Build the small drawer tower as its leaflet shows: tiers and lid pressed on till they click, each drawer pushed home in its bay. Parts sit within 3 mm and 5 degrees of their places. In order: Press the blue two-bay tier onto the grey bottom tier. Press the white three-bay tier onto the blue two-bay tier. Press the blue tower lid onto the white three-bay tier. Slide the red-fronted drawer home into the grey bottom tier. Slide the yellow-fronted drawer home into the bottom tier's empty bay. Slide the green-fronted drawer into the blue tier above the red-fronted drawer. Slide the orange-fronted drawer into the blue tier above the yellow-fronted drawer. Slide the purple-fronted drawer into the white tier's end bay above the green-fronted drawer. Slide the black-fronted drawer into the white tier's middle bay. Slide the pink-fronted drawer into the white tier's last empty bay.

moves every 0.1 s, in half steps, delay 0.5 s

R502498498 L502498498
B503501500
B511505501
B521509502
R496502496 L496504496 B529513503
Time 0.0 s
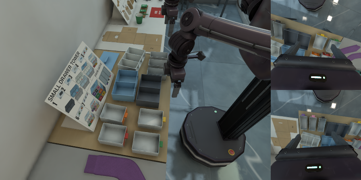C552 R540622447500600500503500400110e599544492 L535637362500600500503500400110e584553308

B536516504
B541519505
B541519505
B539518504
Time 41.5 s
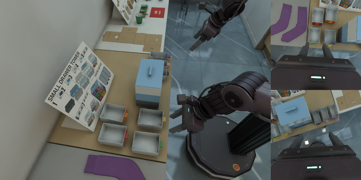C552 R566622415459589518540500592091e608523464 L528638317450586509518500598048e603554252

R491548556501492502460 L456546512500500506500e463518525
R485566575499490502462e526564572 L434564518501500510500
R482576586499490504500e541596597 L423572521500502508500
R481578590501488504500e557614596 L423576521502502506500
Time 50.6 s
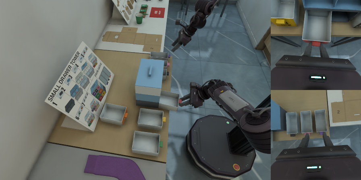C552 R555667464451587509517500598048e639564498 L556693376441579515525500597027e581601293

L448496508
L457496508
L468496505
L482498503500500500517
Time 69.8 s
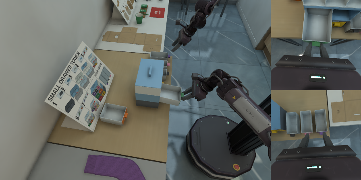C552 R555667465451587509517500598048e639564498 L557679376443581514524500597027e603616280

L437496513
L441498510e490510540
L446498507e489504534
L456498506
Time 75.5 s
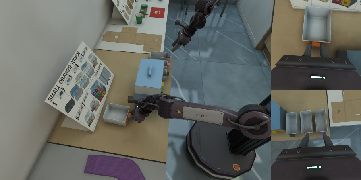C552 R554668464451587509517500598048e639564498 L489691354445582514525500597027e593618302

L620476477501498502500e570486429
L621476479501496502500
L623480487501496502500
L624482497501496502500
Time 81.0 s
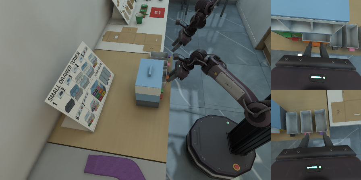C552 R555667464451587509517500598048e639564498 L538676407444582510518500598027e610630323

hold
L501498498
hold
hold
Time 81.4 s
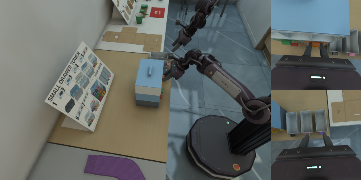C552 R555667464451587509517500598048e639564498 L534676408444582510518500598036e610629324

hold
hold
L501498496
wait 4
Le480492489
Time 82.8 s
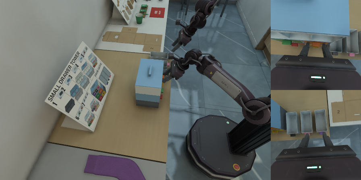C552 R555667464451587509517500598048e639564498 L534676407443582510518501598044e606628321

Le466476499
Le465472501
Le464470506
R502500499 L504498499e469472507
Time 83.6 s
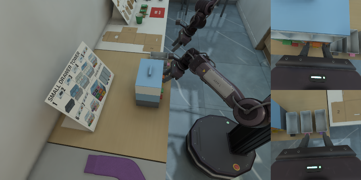C552 R555667464451587509517500598048e639564498 L534676407443582510518500598044e591617317

R507548525503498512500 L505464420499510498500
R504542515502498508500e499526496 L499460397499512496500
R502528506e495522495 L494458386499514496500
R502516501e493514496 L491458384499516498500
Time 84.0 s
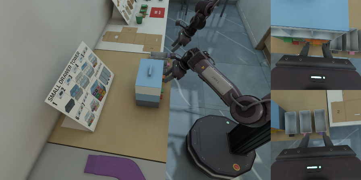C552 R555671467449586508517501599048e641568499 L538675405443582510518500598044e590617313

R502506501 L487460385499520496500
R502500499 L482464387499524496500
L473470387496528495500
L467476387496530495500
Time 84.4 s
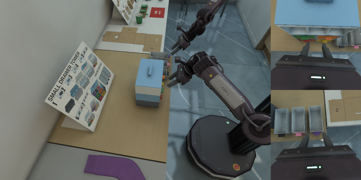C552 R556682472444582509516500599048e642572499 L539667387446583514526500597044e597618294

L467474389498528494500
L470474392499522496500
L477474407498516499500
L486478427498512499500
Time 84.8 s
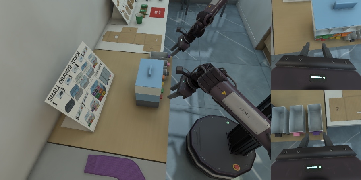C552 R556683472443582509516500599048e642573498 L536659362451584523542500591044e602610274

L493484452499508498500
L496490472
L499496488
hold
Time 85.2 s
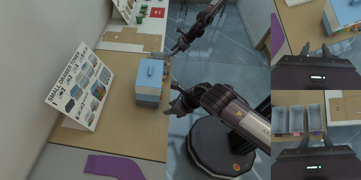C552 R556683472443582509516500599048e642573498 L528653338458586530559500581044e607597259

hold
L502498499
hold
hold
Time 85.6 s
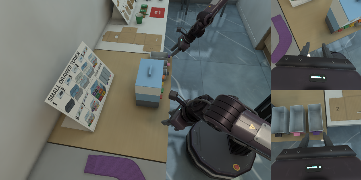C552 R556683472443582509516500599048e642573498 L526650329461586531562500578044e608593256

hold
L502498501
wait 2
R502502499
R501514502
R499528504
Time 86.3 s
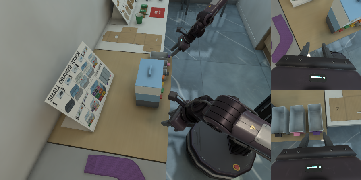C552 R556683472443582509516500599048e642573498 L526650329461587531562500578044e608593256

R497538503
R494538502500500500460
R496528499500500500460
R498516499500500500460
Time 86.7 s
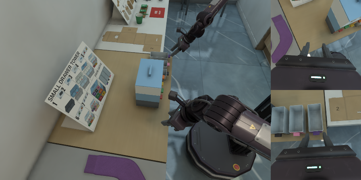C552 R556685472443582509516500599048e641574498 L526650329461587531562500578044e608593256

R500506500
R500502500501500502464
hold
R502500499500500500500
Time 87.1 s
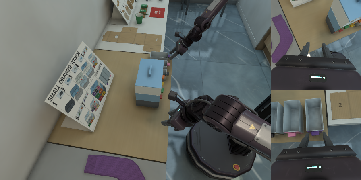C552 R555693473444582509516500599048e637578496 L526650329461587531562500578044e608593256

L502500499
hold
hold
hold
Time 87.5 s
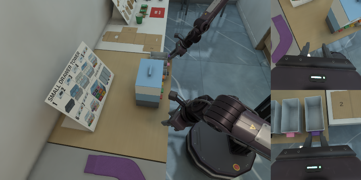C552 R554694473443582509516500599027e636579495 L526650329461587531562500578044e608593256

R508480500
R518456497
R536428486501502502500
R557412472501504502500
R562412448501504504500
R558426424501504504500
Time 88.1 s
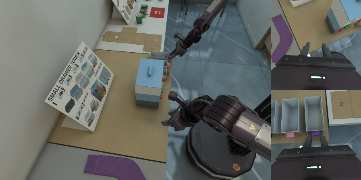C552 R555693473443582509516500599027e637578496 L526651329461587531562500578044e608594256

R546444404501506504500e498494501
R535458391501506504500e461508492
R524470382501504504500e429522484
R517478381501504504500e410538475
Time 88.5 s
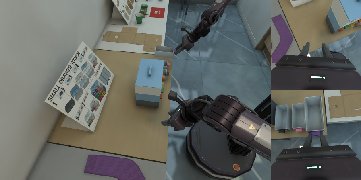C552 R565675466442581511518500598027e651571501 L527650329461587531562500578044e608593256

R510484394e411552464
R504490410499502502500e432570454
R501492419e454598444
R500494425501502502500e473624433
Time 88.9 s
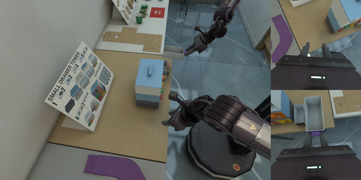C552 R573665443441579514522500598027e645572499 L526650329461587531562500578044e608594256

R498494430e503636420
R496494431501502502500e533632416
R496496424501504502500e540614412
R492496403e518590398
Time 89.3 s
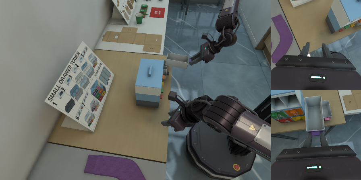C552 R574663422440578514523500597027e630588490 L526651329461587531562500578044e608594256

R485496384501502502500e480564389
R477498380501502504500e455538390
R476500390501502504500e446516403
R475498409
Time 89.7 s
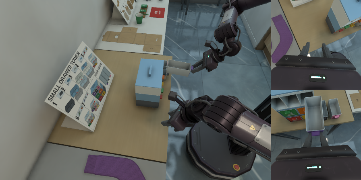C552 R573662405439578516525500597027e636616471 L526650329461587531562500578044e608593256

R480498435
R485500461
R491500482
hold
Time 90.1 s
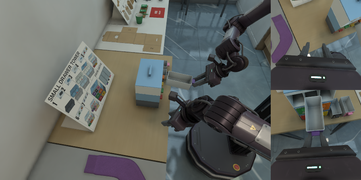C552 R568663380439577518528499596027e629627447 L526651328461587531562500578044e608594256

hold
R502498501
hold
R502498501501502502500
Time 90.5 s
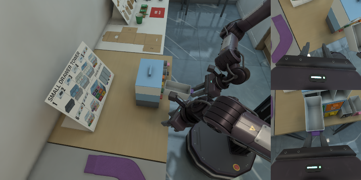C552 R564663369438577518528499596027e623626438 L526650329461586531562500578044e608594256

hold
hold
hold
hold
hold
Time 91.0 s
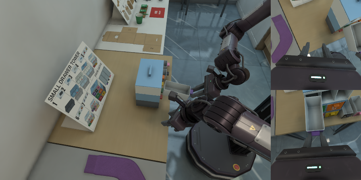C552 R564663369438576518528500596027e623625438 L526650329461586531562500578044e608594256

R501498504
R500500508
R496500507
R493498506
R489498505
R489498505500500500500
R494502502
R498506499
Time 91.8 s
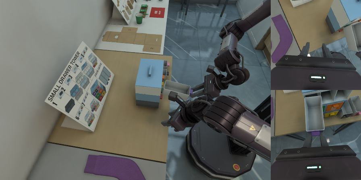C552 R563663370438576518528500596027e622625439 L526650328461586531562500578044e608594256

R495504495
R492500494
R486494504497496497500
R480490512496490495500
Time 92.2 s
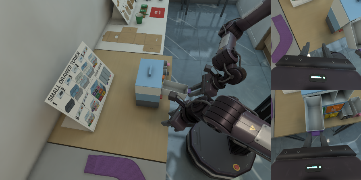C552 R561663371438577519528500596027e621624439 L526650329461586531562500578044e608594256

R486492510499492496500
R497496503
hold
hold
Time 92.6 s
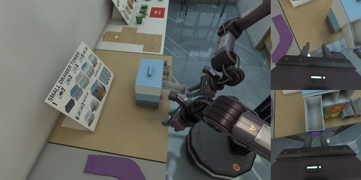C552 R559664370438576519529500596027e619623438 L526650329461587531562500578044e608594256

R480492512499494496500
R457486524498488492500 L502498501
R441488527498488492500
R438492523498492494500
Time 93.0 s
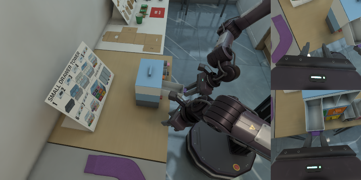C552 R556663372440578516526500597027e619623439 L526650329461587531562500578044e608594256

R441494518
R444496515
R449496512
R458496512
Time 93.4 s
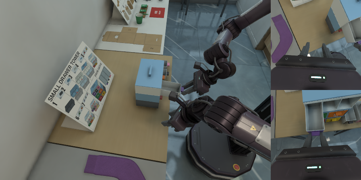C552 R550661375442581512520500598027e616620442 L526650328461586531562500578044e608594256

R471498508
R483498505500500500517
R495498504
hold
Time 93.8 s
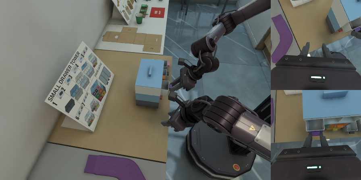C552 R536661378444582510518500598027e608613443 L526650328461587531562500578044e608593256

R501498502501500502500
R502498501
hold
hold
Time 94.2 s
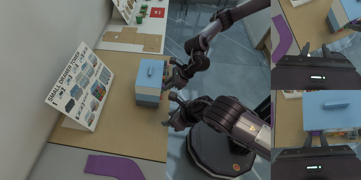C552 R530661379444582510518500598027e606610443 L526650328461586531562500578044e608593256

hold
hold
R503498503
hold
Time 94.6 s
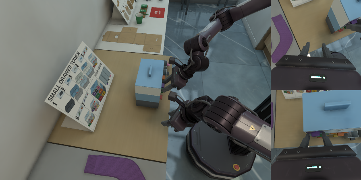C552 R529661379444582510518500598044e605610444 L526651328461587531562500578044e608593256

R505498503
hold
hold
hold
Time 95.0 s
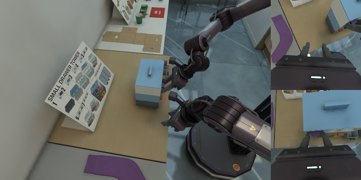C552 R530661379444582510518500598044e606610444 L526650328461587531562500578044e608593256

R518494499
R533492499500500500504
R536500517
R534514542
R535530575
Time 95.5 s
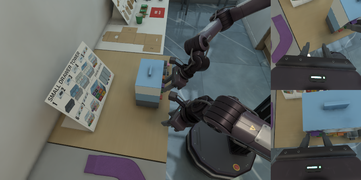C552 R530661379444582510518500598044e606610444 L526650328461586531562500578044e608593256

R538540600
R539544612
R539548612
R530548610
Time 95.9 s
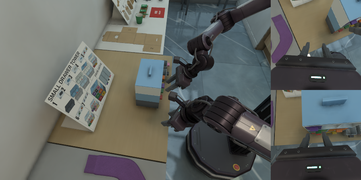C552 R536661382444582510518500598048e610613448 L526650328461586531562500578044e608593256

R521546606
R515540593
R513536577
R508528552
